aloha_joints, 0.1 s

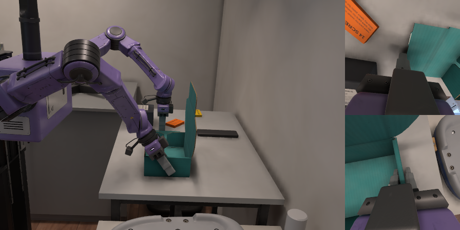R joints 124 15 37 111 -102 -54 116, 553 -107 30, 60 -7 -80, 5 -99 13, 20. L joints 129 46 31 104 -49 -69 61, 494 295 24, 0 0 -100, 10 -100 0, 0. Torso joints 731. Base. Camera 579 -1175 603, -3 94 -33, 100 5 6
[2.247, 0.810, 0.534, 1.808, -0.859, -1.198, 1.072, 0.00, 2.172, 0.270, 0.649, 1.939, -1.786, -0.946, 2.020, 0.21, 0.731, 0.000, 0.000, 0.000]

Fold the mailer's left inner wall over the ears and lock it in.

[2.284, 0.793, 0.567, 1.804, -0.794, -1.262, 1.095, 0.00, 2.142, 0.252, 0.637, 1.923, -1.835, -0.958, 2.071, 0.17, 0.731, 0.000, 0.000, 0.000]
